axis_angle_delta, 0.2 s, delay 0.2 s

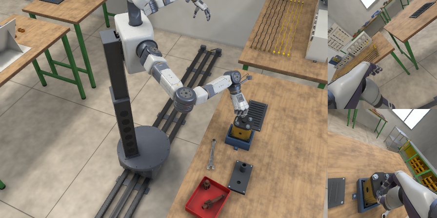R 472 -554 182, 1 1 -100, 13 -99 -1, 4, tips 16 33 124, 15 60 126, 6 45 63, -10 43 56, -22 42 50. L 646 424 217, 0 0 -100, -76 65 0, 96, tips 15 10 123, 21 -103 125, 4 -104 126, -13 -104 122, -29 -103 103. Base. Camera -216 -1457 1372, 19 66 -73, 95 -30 -3

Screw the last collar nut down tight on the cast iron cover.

right position: 0.0 0.1 0.0; rotation: -0.01 0.03 -1.00 30.8; gripper: 0.2; thumb: 0.0 0.0 0.0; index: 0.0 0.0 0.0; middle: 0.0 0.0 0.0; ring: 0.0 -0.1 0.0; little: 0.1 0.0 0.0
left position: 0.0 0.0 0.0; rotation: -0.98 -0.21 -0.01 0.1; thumb: 0.0 0.0 0.0; index: 0.0 0.0 0.0; middle: 0.0 0.0 0.0; ring: 0.0 0.0 0.0; little: 0.0 0.0 0.0
base: 0.0 0.0 0.0
